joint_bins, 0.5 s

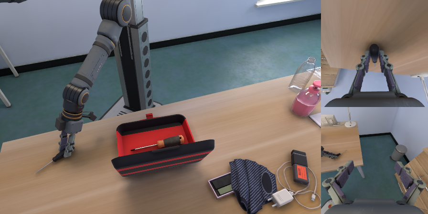R joints 4 26 101 54 -50 146, 613 -232 319, 75 43 -50, 51 -86 4, 106. L joints 27 0 37 14 -35 156, 621 191 23, 48 -13 -87, 26 97 0, 24. Torso joints 871. Camera 842 727 692, -61 -34 -71, -47 88 -2

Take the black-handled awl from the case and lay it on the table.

128 128 128 128 128 128 255 128 128 129 128 128 128 102 128
